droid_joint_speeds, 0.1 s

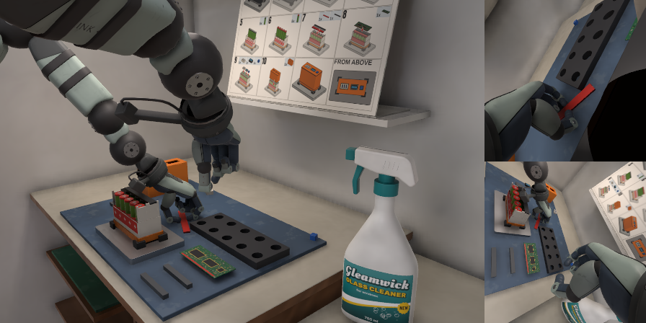R joints 156 46 33 116 33 -20 -57, 476 -193 177, 0 1 -100, 76 65 0, 10, tips 15 23 90, 15 56 91, 6 37 62, -8 33 56. L joints 130 -1 20 103 11 10 -8, 556 72 4, 1 0 -100, -96 26 -1, 3, tips 15 -28 89, 15 -51 91, 5 -37 57, -8 -34 51. Torso joints 711. Base. Camera 192 -672 378, 55 79 -28, 81 -58 -2

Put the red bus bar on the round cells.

[0.00, 0.00, 0.00, 0.00, 0.00, 0.00, 0.00, 0.87, 0.000, 0.000, 0.000, 0.000, 0.000, 0.000, 0.000, 0.000, 0.000, 0.000, 0.000, 0.000, 0.07, 0.02, 0.01, 0.01, 0.00, -0.05, 0.00, 1.00, 0.000, 0.000, 0.000, 0.000, 0.000, 0.000, 0.000, 0.000, 0.000, 0.000, -0.010, -0.010, 0.000, 0.000, 0.000, 0.00]
